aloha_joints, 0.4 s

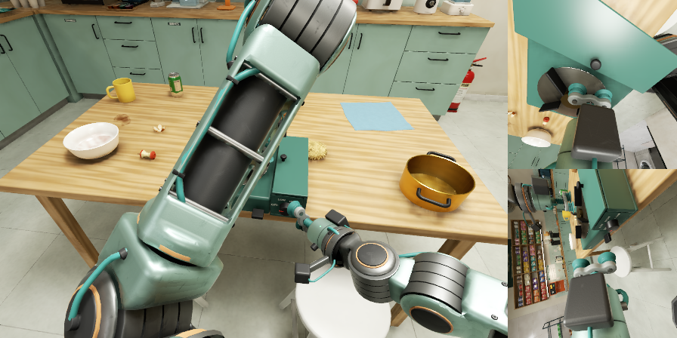R joints 98 -4 74 103 4 21 -9, 394 299 130, 13 94 -32, 32 -34 -88, 40. L joints 136 3 -53 98 -44 -40 -47, 482 508 127, 1 1 -100, -56 -83 -1, 40. Torso joints 496. Camera 101 68 566, 46 60 -65, 79 -61 0
[2.371, 0.054, -0.920, 1.711, -0.763, -0.692, -0.814, 1.00, 1.714, -0.066, 1.289, 1.800, 0.067, 0.369, -0.150, 1.00, 0.496]

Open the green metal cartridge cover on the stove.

[2.397, -0.071, -0.778, 1.810, -0.697, -0.648, -0.516, 1.00, 1.941, 0.112, 1.349, 2.022, 0.380, 0.392, 0.149, 1.00, 0.497]
